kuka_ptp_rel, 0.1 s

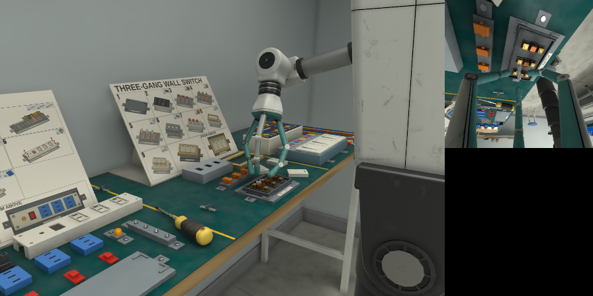R joints 35 78 -52 87 -74 79 13, 403 -395 56, -14 41 -90, -96 18 22, 43, tips 0 -28 199, 24 14 199, -24 14 200. Torso joints 397. Base. Camera -28 354 359, 57 -77 -27, -80 -59 1

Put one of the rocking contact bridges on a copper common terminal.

PTP_REL {A1 0.02, A2 -0.11, A3 -0.01, A4 -0.12, A5 0.00, A6 0.11, A7 -0.31}
GRIP(42.9)
